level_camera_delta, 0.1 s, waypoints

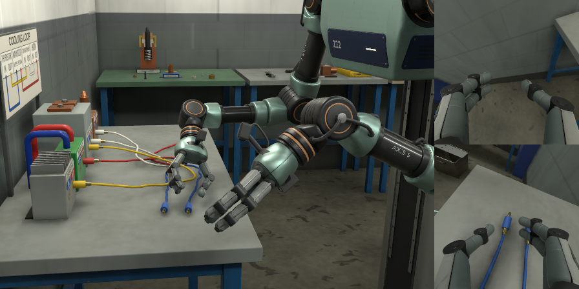R -61 441 1153, 2 60 -80, -89 -35 -29, 41, tips 0 -30 146, 12 28 147, -12 29 147. L 2 309 692, -75 57 -33, -12 37 92, 49, tips 0 34 145, 12 -33 146, -12 -32 146. Base. Camera 487, 0 27 96, 100 -1 0

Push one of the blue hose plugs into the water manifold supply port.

R498520491500501500489t500504499i500497499m500496499 L500500499500499500499t500500500i500500500m500500500 B500500500
